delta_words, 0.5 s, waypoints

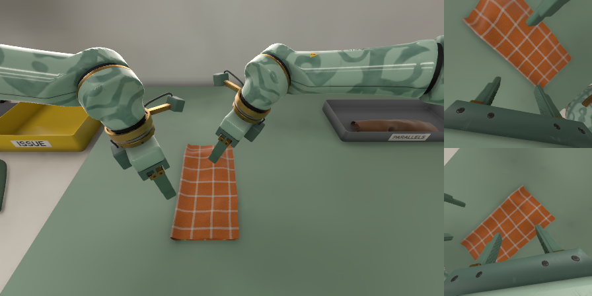R 1 344 358, -40 91 12, 46 9 88, 70. L -121 340 263, 15 99 2, 50 -6 -86, 70. Base. Head 0 44. Camera 1285, 0 69 72, 100 0 0

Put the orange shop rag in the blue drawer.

R right 34 down 15 near 41 tipaway 7 ccw 28 tipleft 8 L right 13 down 11 away 42 tipaway 5 cw 29 tipright 5 B500500500 E500501
